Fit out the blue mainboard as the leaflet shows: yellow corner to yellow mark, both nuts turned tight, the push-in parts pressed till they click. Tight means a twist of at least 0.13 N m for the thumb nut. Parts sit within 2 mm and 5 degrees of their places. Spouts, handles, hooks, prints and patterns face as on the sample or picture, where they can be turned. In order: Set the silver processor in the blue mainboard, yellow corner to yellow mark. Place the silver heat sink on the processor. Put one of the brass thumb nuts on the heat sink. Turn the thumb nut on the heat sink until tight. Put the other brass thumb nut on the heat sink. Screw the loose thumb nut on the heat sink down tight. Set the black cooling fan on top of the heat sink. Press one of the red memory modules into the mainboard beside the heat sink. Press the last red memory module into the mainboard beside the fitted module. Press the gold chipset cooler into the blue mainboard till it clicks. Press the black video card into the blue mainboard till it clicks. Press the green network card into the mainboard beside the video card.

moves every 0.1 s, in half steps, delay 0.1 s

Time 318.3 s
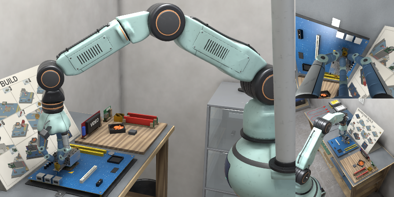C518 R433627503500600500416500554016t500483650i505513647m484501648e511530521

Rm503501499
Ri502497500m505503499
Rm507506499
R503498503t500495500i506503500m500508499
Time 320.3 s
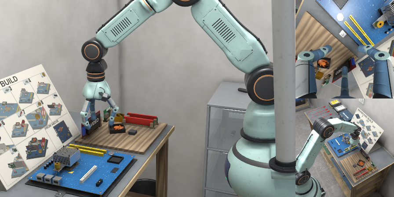C518 R458620559500600500400500509076t500454647i540523647m460523647e528509546

R536504583502478501500
R536510580501480498500
R534518579501482498500
R532526575501484498500
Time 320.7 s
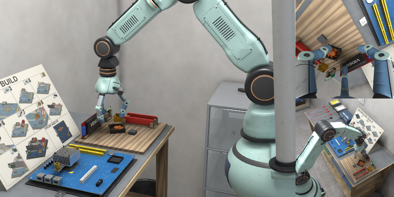C518 R466622576500600500400500492076t500454647i540523647m460523647e532507553

R526534560500486500500
R521542545500488500500
R511544527501492498500
R506542512503494500500
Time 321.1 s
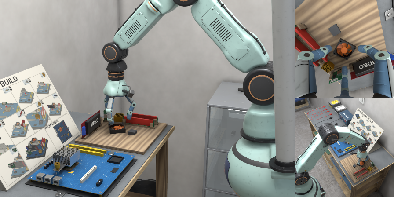C518 R471630588500600499402500483076t500454647i540523647m460523647e531510560

R500524503
R500508500500500500500
hold
hold
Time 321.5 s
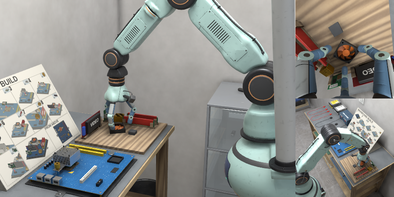C518 R471634589500600500402500481076t500454647i540523647m460523647e529512561

hold
hold
hold
R500498500
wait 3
R498512499
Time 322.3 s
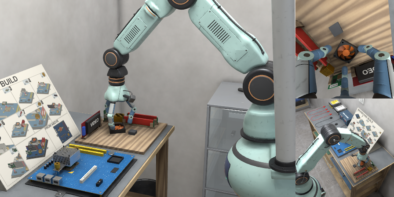C518 R471634589500600500402500481076t500454647i540523647m460523647e529512561

R497522497
R497526497
R498522499
R500514500
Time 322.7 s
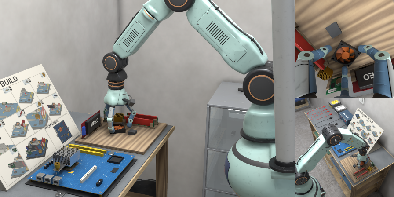C518 R471638589501600500402501481076t500454647i540523647m460523647e527514562

hold
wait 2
Rt500505500i496497500m504498500
hold
R499500502t500505500i496498500m504498500
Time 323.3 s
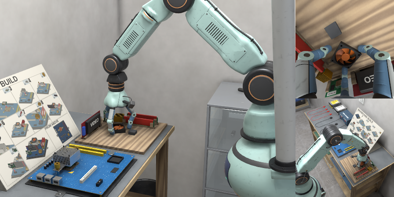C518 R471639589500600500402500481075t500455647i539523647m461523647e527515562

Rt500506500i495498500m504497500
Rt500506500i500501500m501500500
Rt500506500i500501500m500501500
Rt500506500m500501500
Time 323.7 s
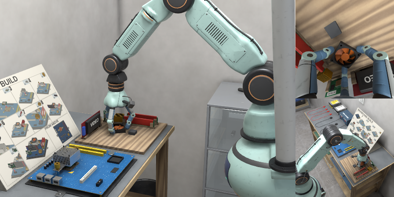C518 R471639589500600500402500481065t500463647i537521647m463521647e526515562

Rt500502500i498499500m501499500
Rt500510496i485491496m515491496
Rt500520492i472483490m528483490
Rt500527488i465480483m536480483
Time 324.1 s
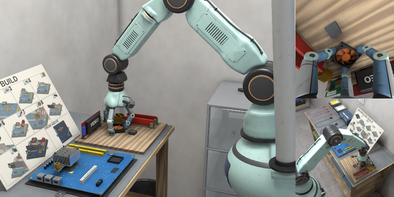C518 R471639589500600500402500481064t500466647i537522647m463521647e527515562

Rt500525489i465481484m535481484
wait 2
Rt500524490
hold
R500488500500498500500
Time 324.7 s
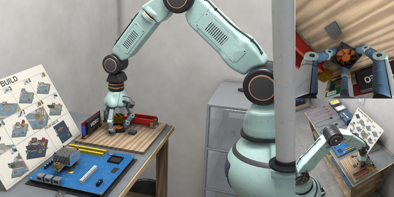C518 R471639589500600500402500481058t500469645i535519646m465519646e526515562

R501470498500496500500
R498452490500492500500
R490436477500484500500i465482484m535483484
R481432457500478500500
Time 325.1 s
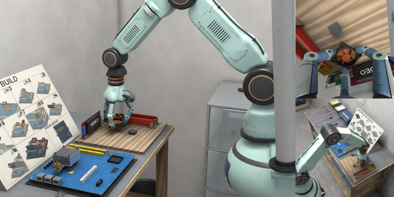C518 R470632587500600500403500476058t500469645i535519646m465519646e529512561

R470438432500470500500
R462454416500466500500
R457466407500462500500
R457480404500460500500
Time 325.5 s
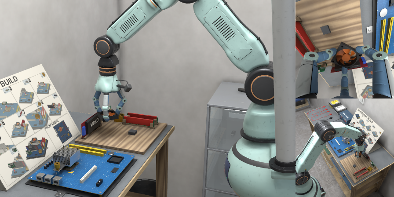C518 R465620575500600500409500458058t500469645i535519646m465519646e532507553

R457488404500460500500
R455494402499460502500
R457498401499458502500i465483484m535483484
R457500401500460500500
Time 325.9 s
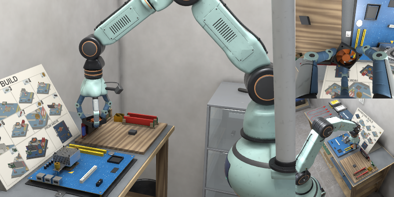C518 R454617551500600501429500430058t500469645i535519646m465519646e528508544

R457500401500460500500
R457500404499464502500
R460500409497468500500
R463504419500474500500
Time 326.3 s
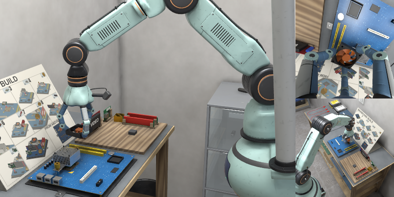C518 R444617530499600501452500413058t500469645i535520646m465520646e523513536

R468510431500480500500
R477518448499484502500
R487526474499490502500i464484484m536484484
R495524491
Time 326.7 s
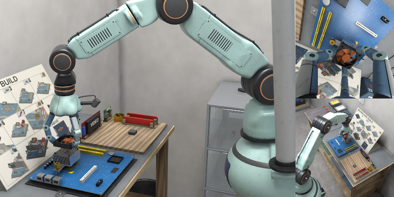C518 R438620517499600500465500406058t500469645i535520646m465520646e517519529

R498512499
hold
hold
R500502503497498500500
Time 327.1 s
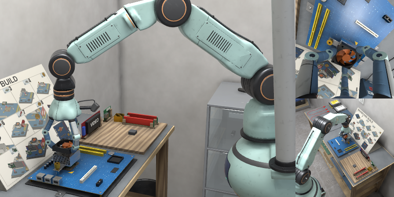C518 R438623517499600500465500406058t500469645i535520646m465520646e516521528

R498504506496498499500
R499506504
R499508502t500522491
hold
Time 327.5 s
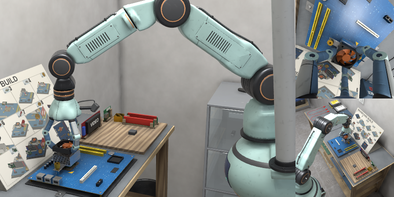C518 R438623517500600498466498406058t500469645i535520646m465520646e515522529

hold
hold
R500502500t500527488i458480478m542481478
R498506499t500528486i457479476m544480476
R498508499i456479476
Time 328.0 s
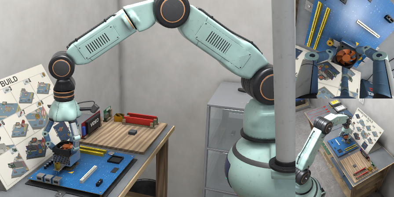C518 R438624517500600498466498406057t500470645i534520646m465520646e515522529

R500510500t500528487
R500512500
R500514500
R500518500
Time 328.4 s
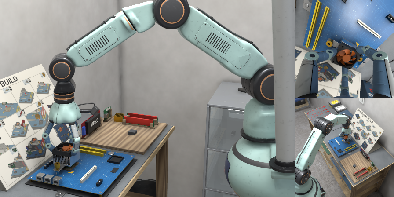C518 R438626517499600498466498406057t500470645i534520646m466520646e514523529

R500524500500500497500
R501530498t500529486i459476478m541476478
R501534498
R501534498
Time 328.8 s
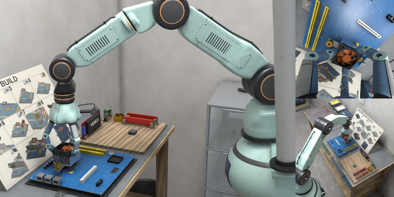C518 R438626517499600497466497406057t500471645i535520646m466520645e514523529

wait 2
R498524499t500515495i477487493m523487493
R500514497t500499500i499500500m501500500
R500508497t500498500i501501500m499501500
R500502500t500497500i503502500m497502500
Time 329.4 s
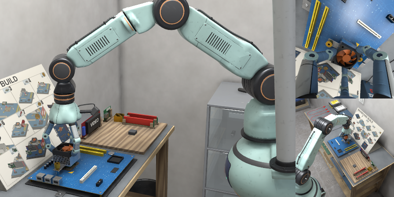C518 R438626517500600497466497406058t500470645i535520646m465520646e514523529

R500490500t500490501i505504501m495504501
R501478498t500487501i506504501m494504501
R501474498t500490501i503502500m497502500
R500474500i499499500m501499500
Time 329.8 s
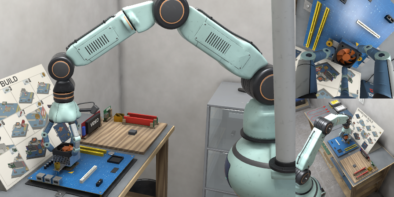C518 R438625517500600498466498406070t500462646i539523646m461522646e515522529

R500484500m503499500
hold
hold
hold
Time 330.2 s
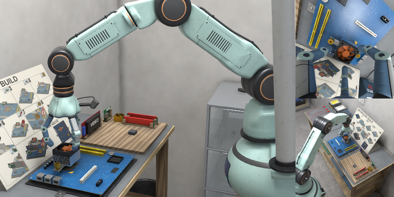C518 R438621517500600498466498406075t500455646i540523646m461523647e516521529

R511488519t500511500i490494500m510494500
R523476539
R538478564t500511500i490494500m510494500
R550492581t500511500i489494500m511494500
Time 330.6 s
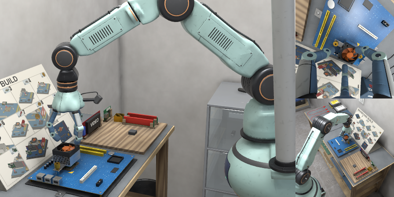C518 R440618521500600498466498406060t500463646i533519647m467519647e518518531

R555498588t500511500i489494500m510494500
R555500591503500500500t500511500i489494500m511494500
R556500594t500503499i495497498m505497498
R557500595t500514494i481489490m519489490
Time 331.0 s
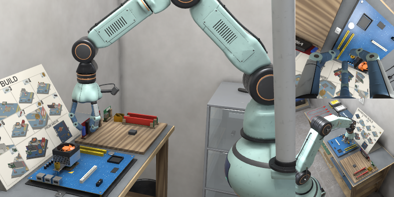C518 R451617539500600498466498406033t500476646i521512647m479513647e526509539

R556500594501502498500t500503499i495497498m505497498
R557500592t500515494i482490490m518489490
R557500592503500500500t500497504i506503505m494503505
R557500592t500504499i495497498m505497498
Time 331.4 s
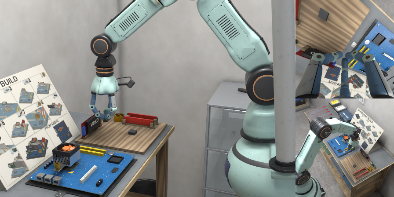C518 R465617562500600498465498406002t500488642i507504640m494503640e534504547

R555500591t500514492i482490488m518490488
R554500592t500496502i506504503m494504503
R555502591i510507506m490507506
R557502592
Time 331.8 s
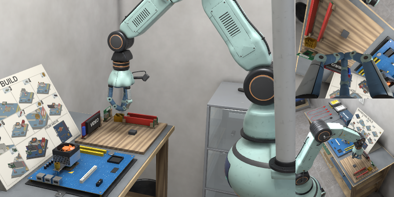C518 R478617582499600499466499406004t500488644i508504642m492504643e540501554

R557508592503502500500
R554516589
R548528577
R538540564
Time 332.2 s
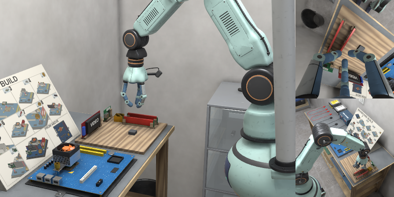C518 R490619601499600499465499406020t500482646i516509646m485509647e544501561

R526548541
R512548520
R504530508
R499510502
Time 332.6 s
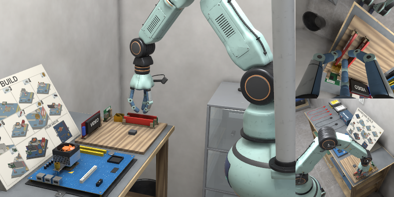C518 R494628608499600499465499406020t500482646i516509647m485509647e542505568

R500500500501500498500
hold
hold
R498510496
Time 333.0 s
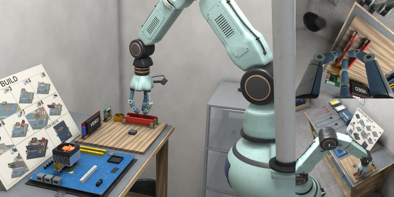C518 R494629609500600500465500406020t500482646i516509647m485509647e541505568

R499518494
R500520497502500501500
R498516499
R500512500
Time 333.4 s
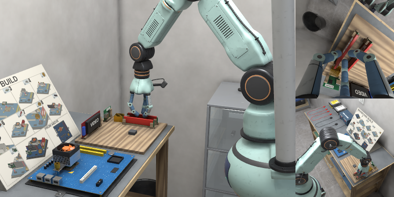C518 R494633608500600501465500406020t500482646i516509647m485509647e540506569

hold
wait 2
R500498500t500505500i496498500m504497500
hold
Rt500505500i496497500m505497500
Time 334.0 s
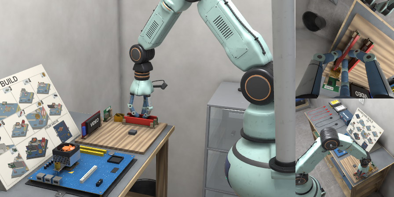C518 R494634608500600501465500406019t500483646i515509647m485509647e540507569

R501496498t500505500i496497500m505497500
R503484500t500499500i495497500m500500499
R500468500t500499499i495497499
R495460496i494496499
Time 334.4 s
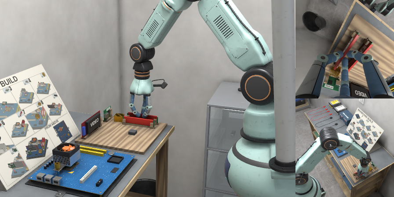C518 R494633608500600501465500406011t500487647i512507647m489507648e540506569

R490460487t500501500i494496499
R476466463t500507497i492495495m507496496
R459476439t500521488i477486481m524486483
R447488422t500532478i466479464m535480468
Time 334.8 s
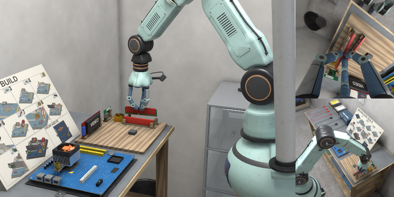C518 R492624604500600501465501406007t500486647i506505647m489507646e543503564

R442496415t500533474i465477459m534480464
R442498412497500500500i465477460m533480465
R442500412t500532476
R442500412t500531477
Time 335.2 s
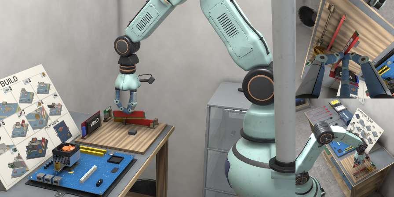C518 R480622587500600501465501406000t500490644i504505645m495505643e539503557

R442500412
R441500411
R442500412
R444500414
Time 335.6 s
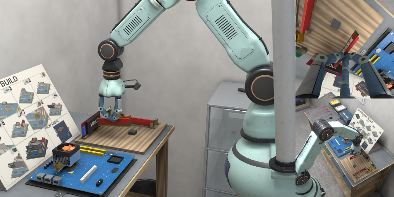C518 R467622568500600501465501406000t500490644i504505645m495505643e533505550

R444500414
R447500416i466475460
R449500423
R457506435
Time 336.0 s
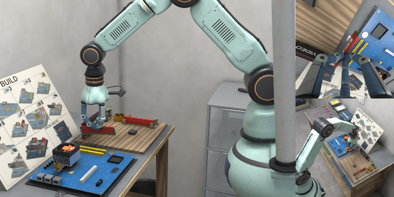C518 R455622549500600501465501406000t500490644i504505645m495505643e526510543

R466512447497498500500
R478522467
R488528486499500502500
R495518496
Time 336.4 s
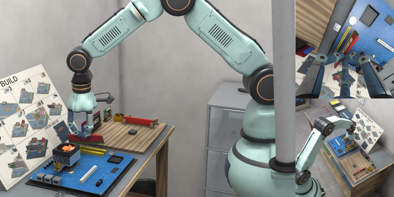C518 R447625538501600500466500406000t500490644i504505645m495505643e520515538

hold
hold
R504500501492500509500
R506502502486502517500
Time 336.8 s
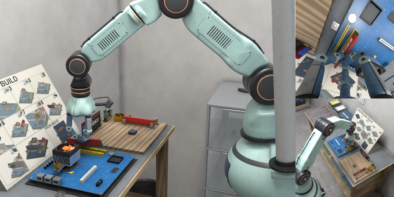C518 R447627537500600500465500406000t500490644i504505645m495505643e519516538

R505502504487502520500
R505502504488502518500t499531477i466474459
R503502503491500511500
hold
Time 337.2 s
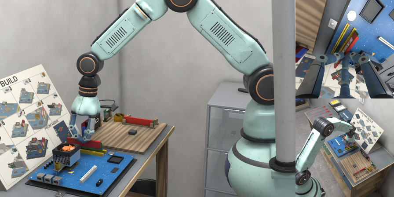C518 R447628537488599491465488407000t500490644i504505645m495505643e524512541

R500500500500500500500
hold
hold
R498504499502502501500
